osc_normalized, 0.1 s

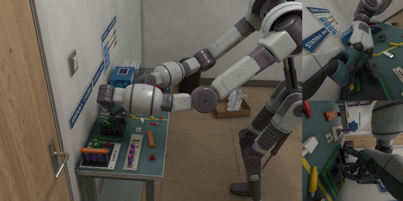R 855 248 874, 80 26 -54, -10 95 30, 0, tips 81 107 104, 24 71 156, 9 55 93. L 865 259 857, 7 -7 -99, -20 98 -9, 5, tips 19 -38 153, 26 -70 155, 9 -56 79. Base. Camera 504 1614 1807, 10 -85 -52, -99 -11 -1

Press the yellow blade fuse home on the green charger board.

[0.003, 0.002, -0.003, 0.000, 0.000, 0.000, 1.00, 0.000, 0.000, 0.000, 0.000, 0.000, 0.000, 0.000, 0.000, 0.000, 0.000, 0.000, 0.000, 0.000, 0.000, 0.000, 1.00, 0.000, 0.000, 0.000, 0.000, 0.000, 0.000, 0.000, 0.000, 0.000, 0.000, 0.000, 0.000]
